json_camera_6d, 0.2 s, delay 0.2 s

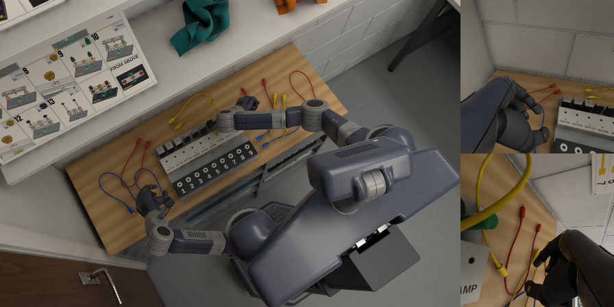R 90 -161 1495, 57 27 78, -1 -95 33, 13, tips 15 28 124, 15 68 126, 6 44 74, -10 40 66, -21 39 60. L -237 123 1258, 27 -28 92, 87 47 -11, 12, tips 15 -28 124, 15 -66 125, 6 -44 74, -10 -41 66, -21 -39 59. Base. Camera 1444, 1 -32 -95
{"right": {"position": [0.090, -0.161, 1.495], "rotation": [-0.823, 0.189, 0.536, -0.005, -0.945, 0.326], "gripper": 0.013, "thumb": [0.015, 0.028, 0.124], "index": [0.015, 0.068, 0.126], "middle": [0.006, 0.044, 0.074], "ring": [-0.010, 0.040, 0.066], "little": [-0.021, 0.039, 0.060]}, "left": {"position": [-0.237, 0.123, 1.258], "rotation": [0.405, -0.837, -0.368, 0.874, 0.473, -0.114], "gripper": 0.012, "thumb": [0.015, -0.028, 0.124], "index": [0.015, -0.066, 0.125], "middle": [0.006, -0.044, 0.074], "ring": [-0.010, -0.041, 0.066], "little": [-0.021, -0.039, 0.059]}, "base": [0.000, 0.000, 0.000]}

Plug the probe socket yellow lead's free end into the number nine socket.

{"right": {"position": [0.090, -0.151, 1.524], "rotation": [-0.804, 0.173, 0.569, 0.023, -0.947, 0.321], "gripper": 0.013, "thumb": [0.015, 0.028, 0.124], "index": [0.016, 0.068, 0.126], "middle": [0.006, 0.044, 0.074], "ring": [-0.010, 0.040, 0.065], "little": [-0.021, 0.039, 0.060]}, "left": {"position": [-0.238, 0.123, 1.259], "rotation": [0.404, -0.837, -0.369, 0.874, 0.473, -0.114], "gripper": 0.011, "thumb": [0.015, -0.028, 0.124], "index": [0.015, -0.066, 0.125], "middle": [0.006, -0.044, 0.074], "ring": [-0.010, -0.041, 0.066], "little": [-0.022, -0.039, 0.059]}, "base": [0.000, 0.000, 0.000]}
